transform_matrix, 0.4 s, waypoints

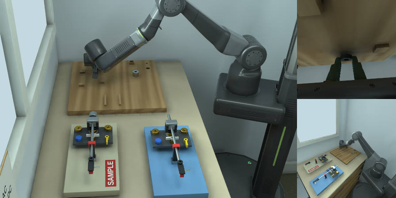R 734 67 47, 25 -66 -71, 94 35 0, 24. Base. Camera 162 1512 888, 18 -81 -55, -97 -24 4
matrix: -0.252 0.936 0.248 0.734 0.662 0.353 -0.661 0.067 -0.706 -0.002 -0.708 0.047; gripper: 0.024
base: 0.000 0.000 0.000

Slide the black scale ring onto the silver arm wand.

matrix: -0.293 0.938 0.184 0.676 0.796 0.346 -0.497 0.114 -0.530 0.001 -0.848 0.072; gripper: 0.000
